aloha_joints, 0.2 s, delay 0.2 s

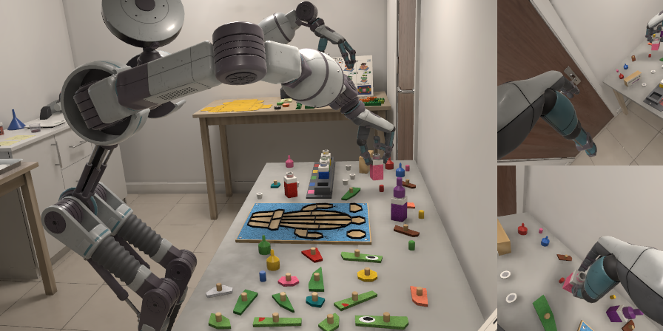R joints 140 22 -118 94 68 -50 72, 843 48 119, 0 1 -100, 97 23 0, 16, tips 22 32 153, 23 81 155, 9 55 79. L joints 117 81 -57 85 95 -80 -12, 698 636 355, 0 0 -100, -96 30 0, 119, tips 22 14 152, 30 -130 154, 6 -130 154. Torso joints 348. Base. Camera 766 -1417 557, -21 93 -29, 98 20 -8
[2.042, 1.407, -0.998, 1.486, 1.655, -1.405, -0.217, 1.00, 0.022, 0.014, 0.152, 0.030, -0.130, 0.154, 0.006, -0.130, 0.154, 2.445, 0.387, -2.051, 1.638, 1.181, -0.874, 1.250, 0.13, 0.022, 0.032, 0.153, 0.023, 0.081, 0.155, 0.009, 0.055, 0.079, 0.348, 0.000, 0.000, 0.000]

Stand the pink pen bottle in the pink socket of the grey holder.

[2.044, 1.406, -0.997, 1.486, 1.653, -1.407, -0.217, 1.00, 0.022, 0.014, 0.152, 0.030, -0.130, 0.154, 0.006, -0.130, 0.154, 2.509, 0.409, -2.057, 1.926, 1.078, -1.076, 1.623, 0.00, 0.022, 0.042, 0.151, 0.025, 0.071, 0.152, 0.009, 0.055, 0.078, 0.347, 0.000, 0.000, 0.000]
